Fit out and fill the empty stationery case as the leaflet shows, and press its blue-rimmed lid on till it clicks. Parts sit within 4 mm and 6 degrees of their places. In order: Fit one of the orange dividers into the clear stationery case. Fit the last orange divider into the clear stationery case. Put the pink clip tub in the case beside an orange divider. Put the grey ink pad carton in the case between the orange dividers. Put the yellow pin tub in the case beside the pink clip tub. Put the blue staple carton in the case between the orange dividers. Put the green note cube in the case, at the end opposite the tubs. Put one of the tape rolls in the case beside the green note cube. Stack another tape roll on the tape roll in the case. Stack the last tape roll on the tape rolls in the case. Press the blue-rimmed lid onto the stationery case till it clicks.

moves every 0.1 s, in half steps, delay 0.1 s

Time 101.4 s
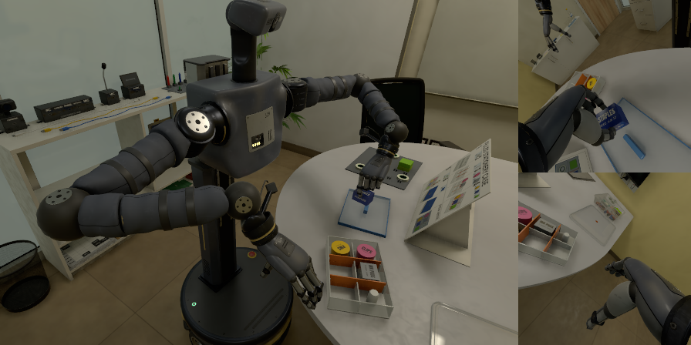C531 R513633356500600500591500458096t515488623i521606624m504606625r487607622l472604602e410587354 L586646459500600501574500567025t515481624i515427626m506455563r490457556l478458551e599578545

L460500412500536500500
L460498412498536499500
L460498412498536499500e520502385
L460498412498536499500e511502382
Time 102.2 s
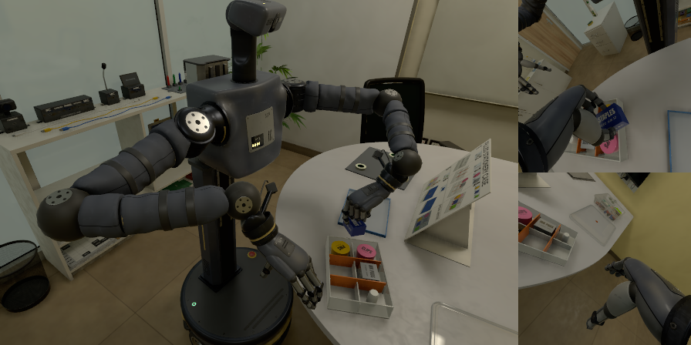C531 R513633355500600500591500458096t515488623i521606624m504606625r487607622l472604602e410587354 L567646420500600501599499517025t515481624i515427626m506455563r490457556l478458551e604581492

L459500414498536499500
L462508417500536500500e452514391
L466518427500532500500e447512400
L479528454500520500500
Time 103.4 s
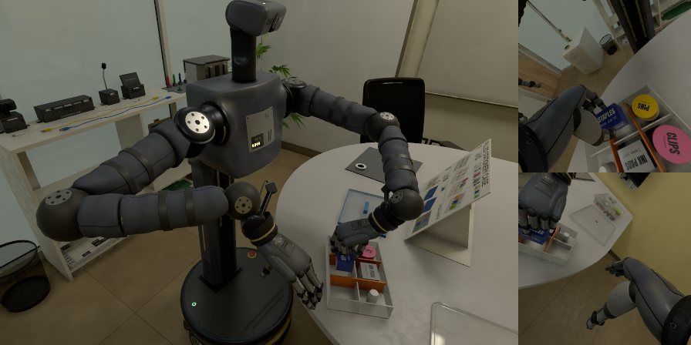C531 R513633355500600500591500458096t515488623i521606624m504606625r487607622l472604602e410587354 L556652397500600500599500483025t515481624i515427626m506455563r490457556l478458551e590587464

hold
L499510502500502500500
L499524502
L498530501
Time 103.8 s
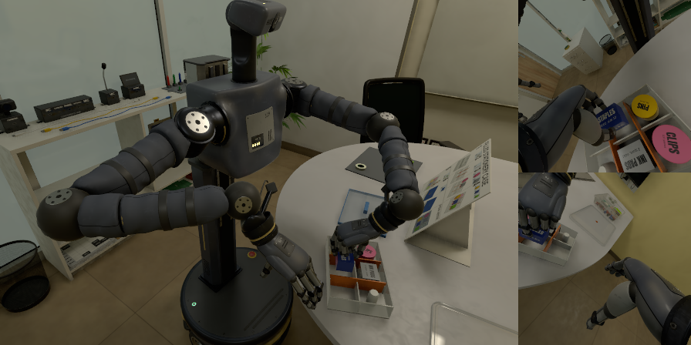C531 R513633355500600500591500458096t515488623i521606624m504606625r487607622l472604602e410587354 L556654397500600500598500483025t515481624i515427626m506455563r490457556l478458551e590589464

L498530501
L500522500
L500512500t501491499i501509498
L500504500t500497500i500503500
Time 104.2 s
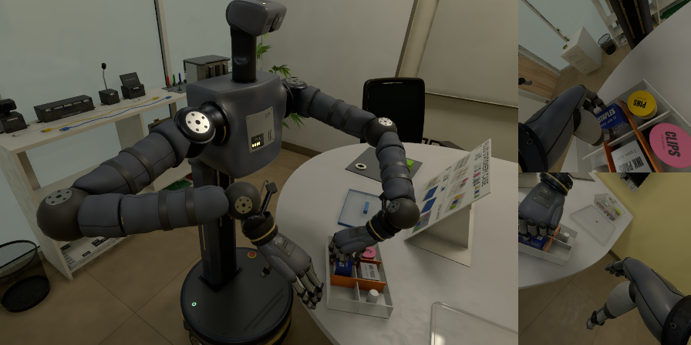C531 R513633355500600500591500458096t515488623i521606624m504606625r487607622l472604602e410587354 L556660397500600500598500483025t515481624i515427626m506455563r490457556l478458551e589592464

L500502500t500501500i500499500
Lt500502500i500498500
Lt500503500i500497500
Lt500502500i500497500m500500502r500501501l500501501
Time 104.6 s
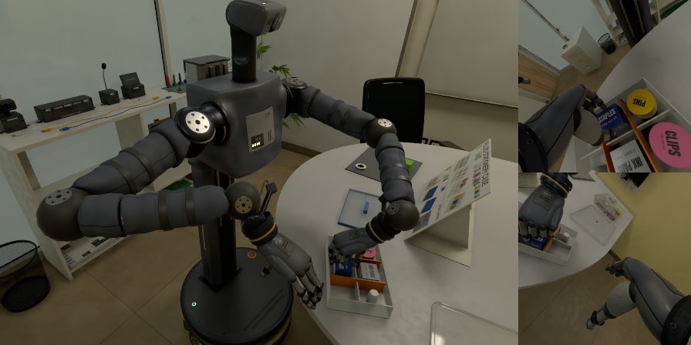C531 R513633355500600500591500458096t515488623i521606624m504606625r487607622l472604602e410587354 L556660397500600500598500483027t515482624i515425626m506455563r490457556l478458551e589592463

Lm500501506r500501502l500502504
L499496502t500499500m500502507r500502506l500501503
L501480502500496500500m500501507r500501504l501502503e507482504
L506462506500490500500t500503500i500497500m500500505r500501507l501501504e516470515
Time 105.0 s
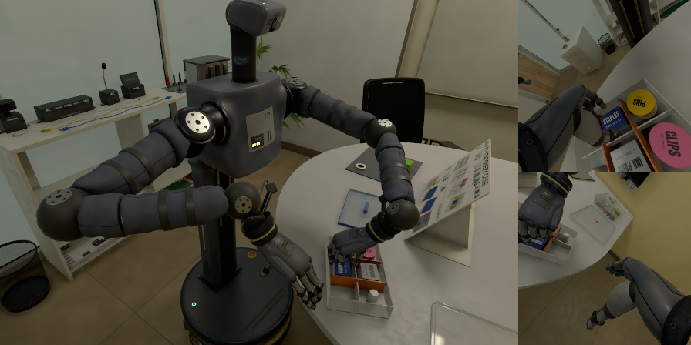C531 R513633355500600500591500458096t515488623i521606624m504606625r487607622l472604602e410587354 L556660397500600500598500483030t515484624i515423626m506456568r490458559l478460554e589592464

L520456529500480500500t500508500i500493500
L536458553500470500500m500500502r500501503l500499503
L548472569500464500500r500500501l500500502
L554490577500462500500m500500501r500500501e545480608
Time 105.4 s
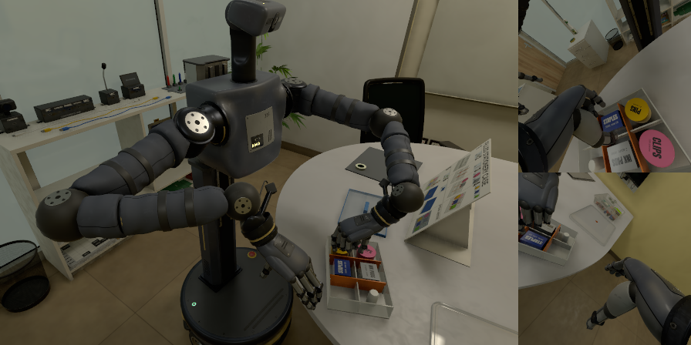C531 R513633355500600500591500458096t515488623i521606624m504606625r487607622l472604602e410587354 L562650405501600500600499501039t515490625i515416626m506457574r490460565l478461559e599585480

L555498580499462502500e535486611
L555500580499464502500e526492614
L555502580502464501500e516494612
L555500580502464501500e508488611
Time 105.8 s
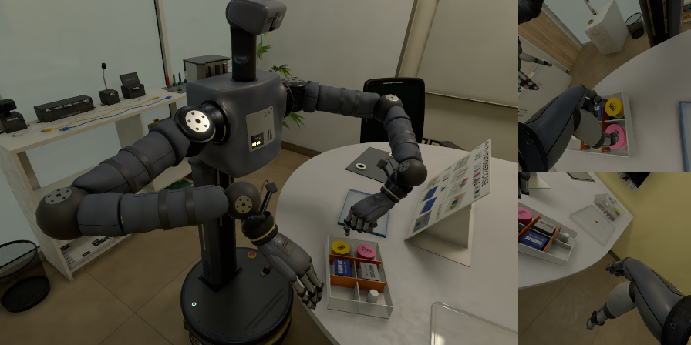C531 R513633355500600500591500458096t515488623i521606624m504606625r487607622l472604602e410587354 L574650422500600500596500529040t515491624i515416626m506457574r490460566l478461560e606582505

L555500580500464500500
L555500580500464500500
L555500580502462501500
L555500580502462501500e479488598
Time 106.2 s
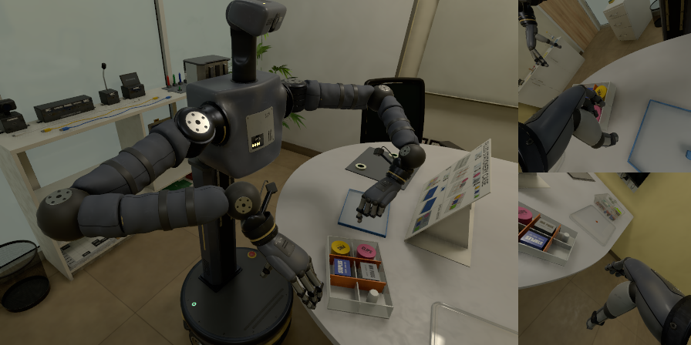C531 R513633356500600500591500458096t515488623i521606624m504606625r487607622l472604602e410587354 L587650440500600500584500555040t515491624i515416626m506457574r490460566l478461560e604581529

L555500580500464500500
L553500579500464500500
L555500580500464500500
L555500580500464500500
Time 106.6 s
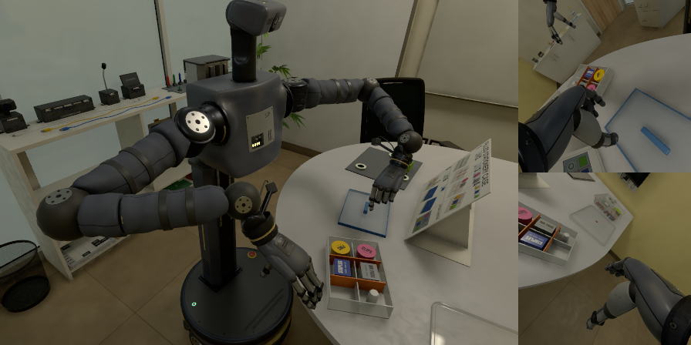C531 R513633356500600500591500458096t515488623i521606624m504606625r487607622l472604602e410587354 L599650457500600500564500576040t515491624i515416626m506457574r490460566l478461560e597580549

L555500580502464501500
L555500580502464501500
L556500578501462498500
L556500578501462498500
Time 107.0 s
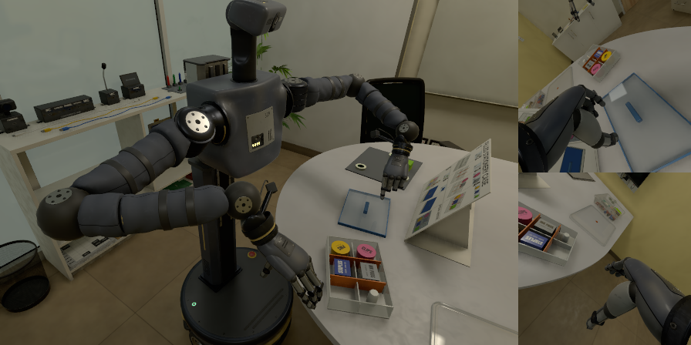C531 R513633356500600500591500458096t515488623i521606624m504606625r487607622l472604602e410587354 L612650475500600500541500591040t515491624i515416626m506457574r490460566l478461560e588580563

L555500580500464500500
L555500580500464500500
L555500580500464500500
L555500580502464501500
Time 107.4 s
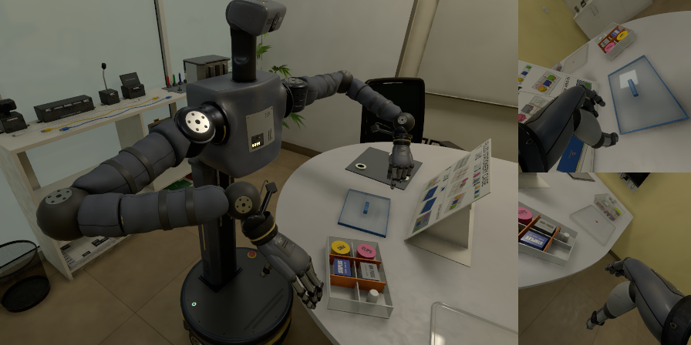C531 R513633356500600500591500458096t515488623i521606624m504606625r487607622l472604602e410587354 L623650490500600500516500599040t515491624i515416626m506457574r490460566l478461560e581579571

L555500580502462501500
L553500579500462500500
L553500579501464498500e478502516
Re499504502 L556500578501464498500e481506513
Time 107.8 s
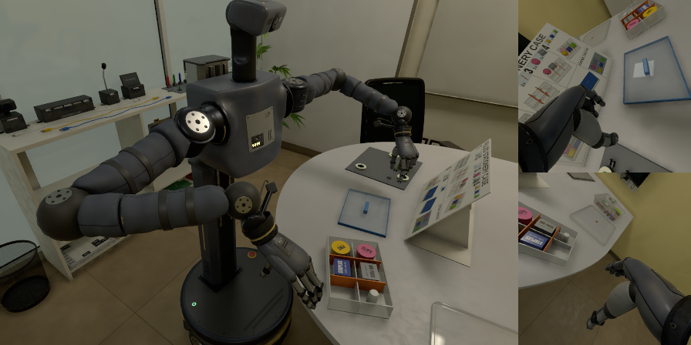C531 R513633356500600500591500458096t515488623i521606624m504606625r487607622l472604602e410587354 L637650510499600500484500599040t515491624i515416626m506457574r490460566l478461560e574579577

L556500578500462500500
L555498580500462500500
L555502581502464501500
L556500578502464499500
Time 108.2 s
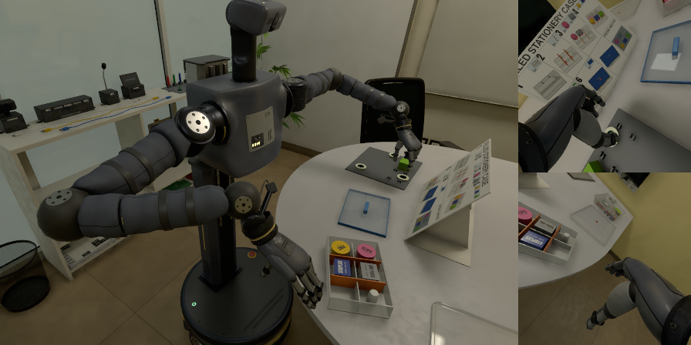C531 R513633356500600500591500458096t515488623i521606624m504606625r487607622l472604602e410588354 L650650527499600499457500590040t515491624i515416626m506457574r490460566l478461560e572579578

L556500578501464498500
L555500580501464498500
L552506576500464500500
L548514569502466501500
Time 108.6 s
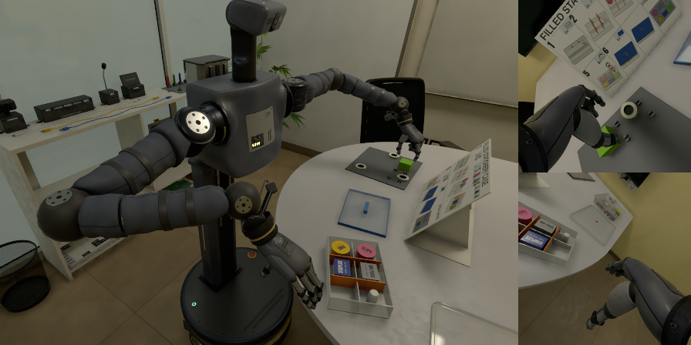C531 R513633356500600500591500458096t515488623i521606624m504606625r487607622l472604602e410588354 L662650545500600499434500575040t515491624i515416626m506457574r490460566l478461560e575579576

L534524546502476499500
L516528522501488498500
L506518508
L501506502
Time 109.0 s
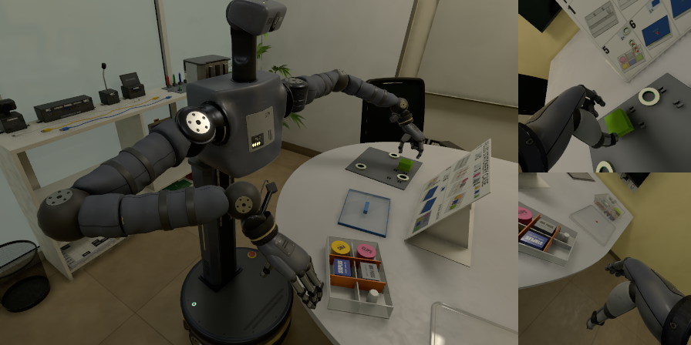C531 R513633356500600500591500458096t515488623i521606624m504606625r487607622l472604602e410588354 L668655553500600500423500564040t515491624i515416626m506457574r490460566l478461560e578580574

hold
hold
hold
L498512499
L498524499
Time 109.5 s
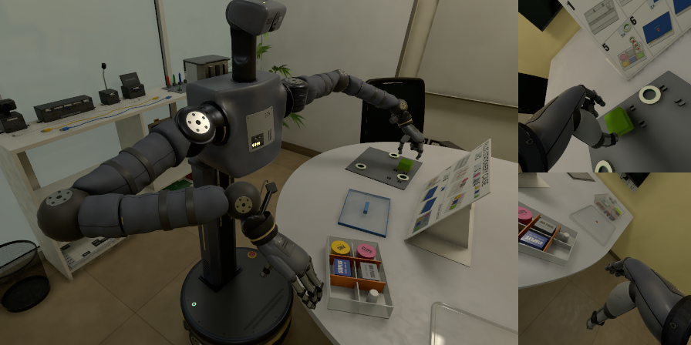C531 R513633356500600500591500458096t515488623i521606624m504606625r487607622l472604602e410588354 L669656553500600500423500564040t515491624i515416626m506457574r490460566l478461560e578580573

L498532499
L498532499t500496500i500503500
L500524500t500495500i500504500
L500514500
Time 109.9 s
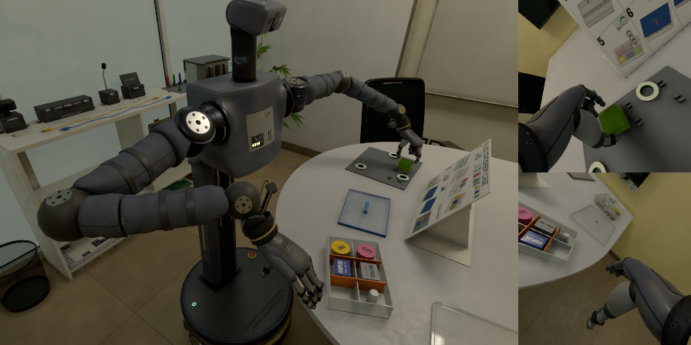C531 R513633356500600500591500458096t515488623i521606624m504606625r487607622l472604602e410588354 L668663553500600500423500564038t515490625i515417626m506457574r490460566l478461560e581581571

L500508500t500496500i500504500
Lt500497500i500505500
L500502500t500497500i500505500
Lt500501500i500502500
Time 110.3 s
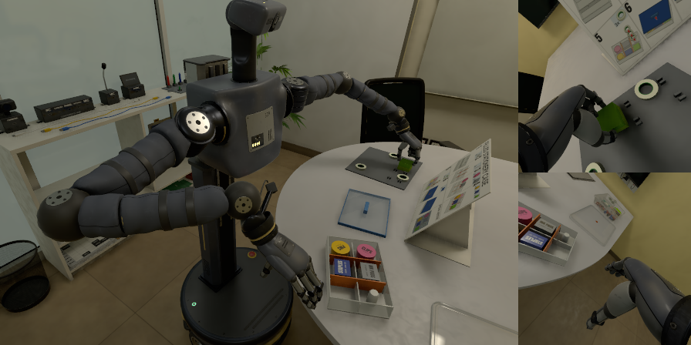C531 R513633356500600500591500458096t515488623i521606624m504606625r487607622l472604602e410588354 L668664553500600500423500564032t515486625i515422626m506457574r490460566l478461560e581581571

Lt500496499i500505499m500500499r500500499l501500499
Lt501491499i501509499m500500497r500500497l501500497
L500496500t501488498i501511498
L500480500t501488499m500500497r500500497l501500497
L500460500t500487498i501512498m500500497r500500497l501500497
